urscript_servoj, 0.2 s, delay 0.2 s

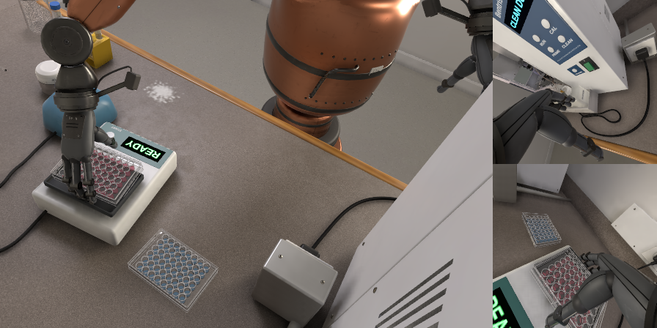R joints 49 60 -18 49 46 43 -59, 454 -641 88, -2 25 -97, 92 -37 -12, 81, tips 12 -14 102, 20 104 96, 2 95 103, -15 91 101. L joints -46 48 -22 94 -49 24 70, 547 -65 267, 0 0 -100, -100 0 0, 81, tips 13 10 103, 18 -89 104, 3 -89 105, -11 -90 102. Torso joints 293. Camera 890 -562 630, -59 25 -77, 24 96 13
servoj([0.8630, 1.0554, -0.3077, 0.8595, 0.8031, 0.7446, -1.0335]) # right
rq_move(0) # right
set_thumb([0.012, -0.014, 0.102]) # right
set_index([0.020, 0.104, 0.096]) # right
set_middle([0.002, 0.095, 0.103]) # right
set_ring([-0.015, 0.091, 0.101]) # right
servoj([-0.7953, 0.8453, -0.3906, 1.6418, -0.8540, 0.4149, 1.2157]) # left
rq_move(0) # left
set_thumb([0.013, 0.010, 0.103]) # left
set_index([0.018, -0.089, 0.104]) # left
set_middle([0.003, -0.089, 0.105]) # left
set_ring([-0.011, -0.090, 0.102]) # left
set_torso([0.293])

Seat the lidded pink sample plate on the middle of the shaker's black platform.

servoj([0.8620, 1.0639, -0.3115, 0.8430, 0.8004, 0.7505, -1.0241]) # right
set_thumb([0.011, -0.024, 0.096]) # right
set_index([0.020, 0.108, 0.094]) # right
set_middle([0.000, 0.101, 0.103]) # right
set_ring([-0.015, 0.094, 0.102]) # right
servoj([-0.7923, 0.8483, -0.3875, 1.6362, -0.8519, 0.4178, 1.2127]) # left
